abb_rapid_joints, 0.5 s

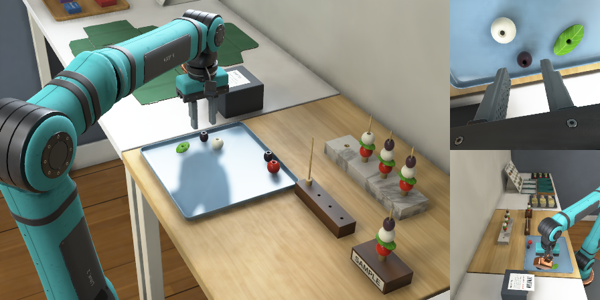R joints -38 -14 114 0 81 -52, 413 275 59, 0 0 -100, -100 -1 0, 35. Camera -93 -864 834, 37 74 -57, 90 -44 0
MoveAbsJ [-37.9,-14.3,113.6,0.0,80.7,-52.5], vmax, fine, tool0;
g_MoveTo 35.2;

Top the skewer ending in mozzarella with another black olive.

MoveAbsJ [-37.8,-13.7,117.1,0.1,76.6,-52.5], vmax, fine, tool0;
g_MoveTo 29.1;
